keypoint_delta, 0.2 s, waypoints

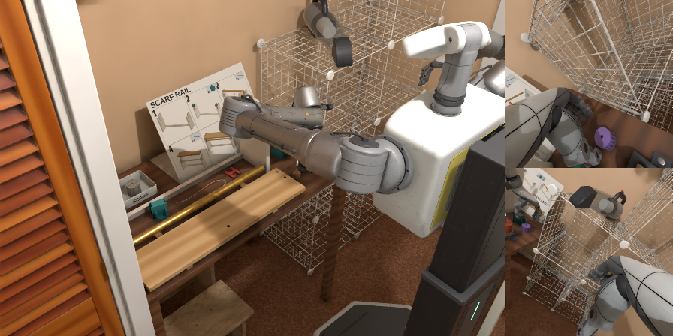R 635 867 1504, 0 100 0, -63 0 77, 104, tips 9 -10 133, 25 112 135, 7 113 135, -11 113 131. L 150 1024 1463, -2 100 -1, 26 -1 -97, 62, tips 12 -12 134, 25 -90 136, 7 -90 135, -12 -90 131. Base. Camera 1107, -1 63 78, 100 1 0

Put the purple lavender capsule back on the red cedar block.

R500500500 L500517497502501499502499509t500501500i500499500m500500500r500500500 B500499500
